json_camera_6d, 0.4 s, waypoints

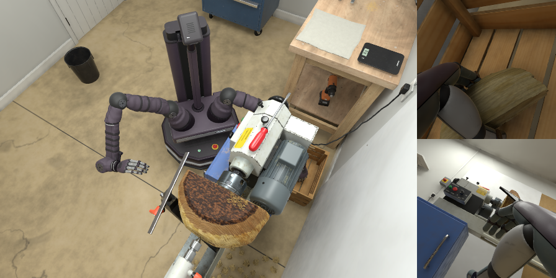R -343 166 1486, 93 33 18, 30 -37 -88, 74, tips 15 -2 140, 21 86 141, 4 87 140, -13 87 136, -28 90 121. L 673 278 2122, -8 24 97, -39 -90 19, 52, tips 16 1 141, 21 -73 140, 4 -58 138, -12 -62 135, -28 -73 121. Camera 2053, -3 -48 -88
{"right": {"position": [-0.343, 0.166, 1.486], "rotation": [0.224, -0.870, 0.440, 0.298, -0.369, -0.880], "gripper": 0.074, "thumb": [0.015, -0.002, 0.140], "index": [0.021, 0.086, 0.141], "middle": [0.004, 0.087, 0.140], "ring": [-0.013, 0.087, 0.136], "little": [-0.028, 0.090, 0.121]}, "left": {"position": [0.673, 0.278, 2.122], "rotation": [-0.915, 0.366, -0.169, -0.394, -0.899, 0.191], "gripper": 0.052, "thumb": [0.016, 0.001, 0.141], "index": [0.021, -0.073, 0.140], "middle": [0.004, -0.058, 0.138], "ring": [-0.012, -0.062, 0.135], "little": [-0.028, -0.073, 0.121]}}

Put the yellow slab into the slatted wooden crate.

{"right": {"position": [-0.343, 0.166, 1.486], "rotation": [0.224, -0.870, 0.440, 0.297, -0.369, -0.881], "gripper": 0.074, "thumb": [0.015, -0.003, 0.139], "index": [0.021, 0.087, 0.141], "middle": [0.004, 0.087, 0.140], "ring": [-0.012, 0.087, 0.136], "little": [-0.028, 0.089, 0.121]}, "left": {"position": [0.671, 0.275, 2.117], "rotation": [-0.915, 0.365, -0.169, -0.394, -0.899, 0.190], "gripper": 0.114, "thumb": [0.015, 0.025, 0.137], "index": [0.020, -0.107, 0.140], "middle": [0.004, -0.101, 0.141], "ring": [-0.012, -0.101, 0.137], "little": [-0.028, -0.111, 0.118]}}
